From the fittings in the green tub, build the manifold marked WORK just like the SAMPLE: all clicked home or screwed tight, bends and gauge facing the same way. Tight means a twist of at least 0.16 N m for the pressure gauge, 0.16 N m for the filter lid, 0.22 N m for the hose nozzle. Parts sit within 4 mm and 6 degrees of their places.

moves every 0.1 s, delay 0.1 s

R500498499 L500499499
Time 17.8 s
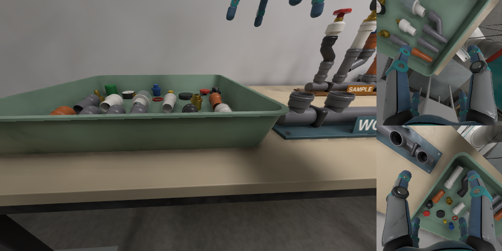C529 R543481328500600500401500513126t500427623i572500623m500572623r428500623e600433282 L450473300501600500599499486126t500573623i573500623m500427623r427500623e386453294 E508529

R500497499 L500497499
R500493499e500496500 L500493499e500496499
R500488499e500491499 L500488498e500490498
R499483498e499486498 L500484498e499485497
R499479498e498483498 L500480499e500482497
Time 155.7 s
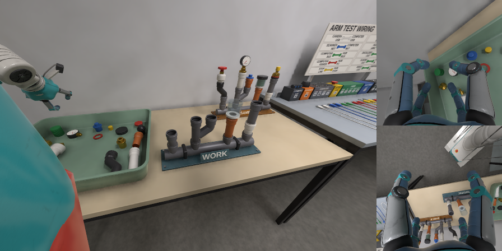C533 R593482289500600500427500568126t500427623i572500623m500572623r428500623e608435218 L370544371459567562586506550055t500534623i534500623m500466623r466500623e377515268 E543533

L464507514492488488500e496491527
L466508513492488488500
L467508512491489488500
L469508512491489488500
L471509511491489488500
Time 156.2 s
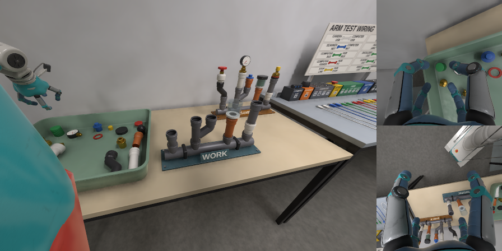C533 R593482289500600500427500568126t500427623i572500623m500572623r428500623e608435218 L354549377465583543575497566055t500534623i534500623m500466623r466500623e376511280 E543533

L473509510492489489500
L475509508491489489500
L478509507491490488500
L484508506491490489500
L489506503492491490500
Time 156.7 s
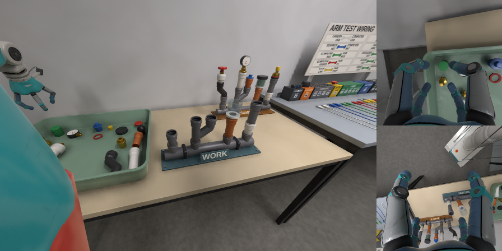C533 R593482289500600500427500568126t500427623i572500623m500572623r428500623e608435218 L341556381479595523560494580055t500534623i534500623m500466623r466500623e380505300 E543533

L493503500495494493500
L497501499497497497500
hold
hold
hold
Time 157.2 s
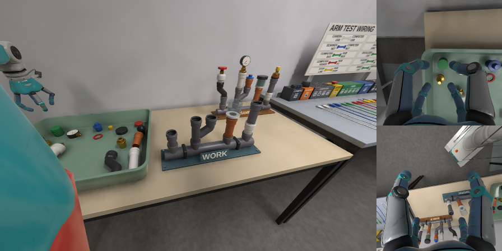C533 R593482289500600500427500568126t500427623i572500623m500572623r428500623e608435218 L340558382486598515553495584055t500534623i534500623m500466623r466500623e385498313 E543533

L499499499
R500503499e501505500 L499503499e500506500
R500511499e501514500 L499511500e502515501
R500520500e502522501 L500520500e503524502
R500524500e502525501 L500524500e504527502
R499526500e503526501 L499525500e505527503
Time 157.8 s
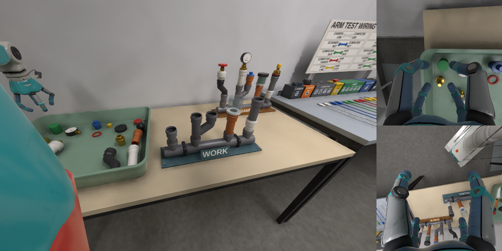C533 R594483289500600500427500568126t500427623i572500623m500572623r428500623e609437218 L340558382486598515553495584055t500534623i534500623m500466623r466500623e386501313 E543533

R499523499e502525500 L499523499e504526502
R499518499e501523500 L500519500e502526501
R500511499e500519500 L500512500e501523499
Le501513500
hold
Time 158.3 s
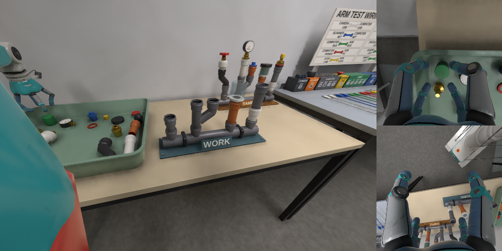C533 R593482289500600500427500568126t500427623i572500623m500572623r428500623e610436218 L339558382486598515553495584055t500534623i534500623m500466623r466500623e387501314 E543533

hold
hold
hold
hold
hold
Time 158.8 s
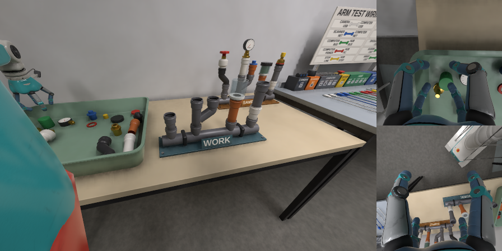C533 R593482289500600500427500568126t500427623i572500623m500572623r428500623e610436218 L339557382486598515553495584055t500534623i534500623m500466623r466500623e387501314 E543533

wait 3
L504502493497505498500t500498500i498500500m500502500r502500500
L508506487494510495500t500494499i491500498m500509498r509500498
L509507484492513494500t500498500i498500500m500502500r502500500
L508507484492513494500t500494498i490500497m500510497r510500497
L508511486493511495500t500501501i503500501m500497501r497500501
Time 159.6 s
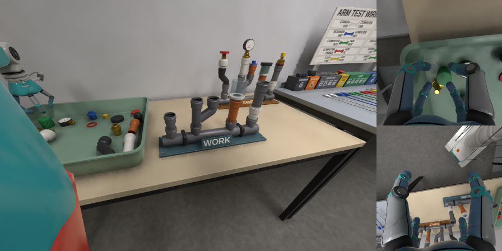C533 R593482289500600500427500568126t500427623i572500623m500572623r428500623e610436218 L343560376494600507565498576046t500530622i529500623m500471622r471500622e387502313 E543533

L506515489494509496500t500502501
L504516493496505497500
L501513498
L500508499
hold
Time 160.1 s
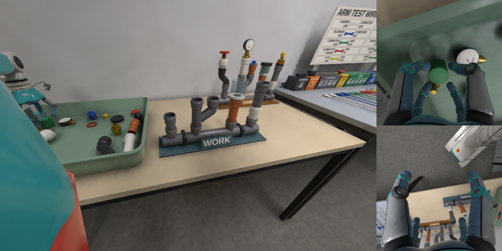C533 R593482289500600500427500568126t500427623i572500623m500572623r428500623e610436218 L345568372500600500573500569050t500532623i531500623m500468623r469500623e389501316 E543533

hold
hold
L500498500500501500500t500496500i495500500m500504500r504500500
Lt500495500m500505500r505500500
L499498500500500500500t500495500i494500500m500505500r505500500
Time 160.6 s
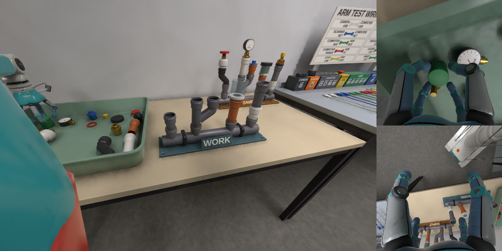C533 R593482289500600500427500568126t500427623i572500623m500572623r428500623e610436218 L346568372500600500573500568044t500529623i529500623m500471623r471500623e389502316 E543533

Lt500495500i494500500m500505500r505500500
Lt500495500i494500500m500505500r505500500
Lt500495500i497500500m500505500r505500500
L500499499t500495498i491500497m500508497r508500497
Lt500486493i478500489m500521490r521500490
Lt500478487i467500479m500532480r532500480
